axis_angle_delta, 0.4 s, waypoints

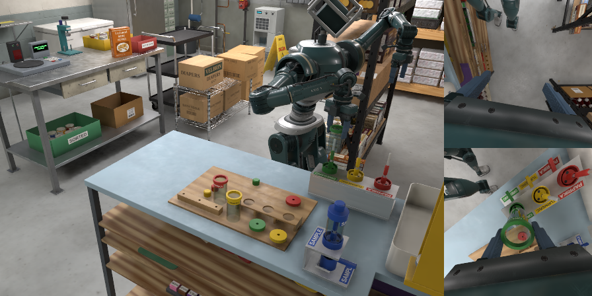R 353 -337 269, 0 0 -100, 99 -12 0, 57. L 304 247 350, 0 0 -100, -1 100 0, 110. Base. Camera 963 -1516 861, -64 61 -47, 69 73 1

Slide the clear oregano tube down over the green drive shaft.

right position: -0.1 -0.1 -4.8; rotation: 0.59 -0.72 0.37 0.3; gripper: 5.4
left position: -0.1 0.0 0.1; rotation: 0.20 0.22 -0.96 0.5
base: 0.0 0.0 0.0
